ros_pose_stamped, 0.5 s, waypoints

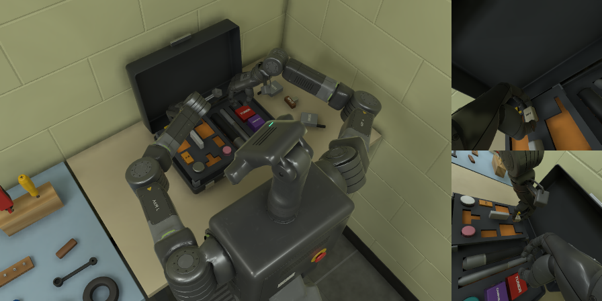R 505 -289 152, 0 0 -100, 70 71 0, 20, tips 15 29 124, 23 65 125, 6 64 125, -10 40 66, -21 39 59. L 588 -102 90, 0 0 -100, -100 -8 0, 27, tips 15 -23 124, 24 -65 125, 7 -66 125, -10 -42 56, -22 -42 51. Base. Camera -258 328 1268, 46 -33 -82, -59 -81 0
right_pose: {position: {x: 0.5046, y: -0.2886, z: 0.1518}, orientation: {x: 0.381, y: 0.925, z: 0.002, w: 0.001}}
right_gripper: {position: 0.0199}
right_thumb: {thumb_x: 0.0149, thumb_y: 0.0295, thumb_z: 0.1242}
right_index: {index_x: 0.0233, index_y: 0.0646, index_z: 0.1250}
right_middle: {middle_x: 0.0062, middle_y: 0.0641, middle_z: 0.1250}
right_ring: {ring_x: -0.0098, ring_y: 0.0400, ring_z: 0.0660}
right_little: {little_x: -0.0215, little_y: 0.0390, little_z: 0.0595}
left_pose: {position: {x: 0.5879, y: -0.1020, z: 0.0903}, orientation: {x: -0.735, y: 0.678, z: -0.001, w: 0.001}}
left_gripper: {position: 0.0269}
left_thumb: {thumb_x: 0.0151, thumb_y: -0.0235, thumb_z: 0.1241}
left_index: {index_x: 0.0242, index_y: -0.0646, index_z: 0.1253}
left_middle: {middle_x: 0.0067, middle_y: -0.0661, middle_z: 0.1247}
left_ring: {ring_x: -0.0099, ring_y: -0.0421, ring_z: 0.0561}
left_little: {little_x: -0.0218, little_y: -0.0416, little_z: 0.0512}
base: {forward: 0.0000, left: 0.0000, turn_left: 0.000}

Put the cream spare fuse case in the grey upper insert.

right_pose: {position: {x: 0.5046, y: -0.2887, z: 0.1516}, orientation: {x: 0.381, y: 0.925, z: 0.002, w: 0.001}}
right_gripper: {position: 0.0201}
right_thumb: {thumb_x: 0.0151, thumb_y: 0.0298, thumb_z: 0.1242}
right_middle: {middle_x: 0.0062, middle_y: 0.0642, middle_z: 0.1250}
right_ring: {ring_x: -0.0099, ring_y: 0.0400, ring_z: 0.0658}
right_little: {little_x: -0.0213, little_y: 0.0390, little_z: 0.0596}
left_pose: {position: {x: 0.5880, y: -0.1018, z: 0.0819}, orientation: {x: -0.735, y: 0.678, z: -0.002, w: 0.001}}
left_gripper: {position: 0.0122}
left_thumb: {thumb_x: 0.0172, thumb_y: -0.0429, thumb_z: 0.1191}
left_index: {index_x: 0.0225, index_y: -0.0539, index_z: 0.1222}
left_middle: {middle_x: 0.0062, middle_y: -0.0578, middle_z: 0.1215}
left_ring: {ring_x: -0.0100, ring_y: -0.0423, ring_z: 0.0558}
left_little: {little_x: -0.0212, little_y: -0.0407, little_z: 0.0518}
base: {forward: 0.0001, left: 0.0000, turn_left: 0.000}
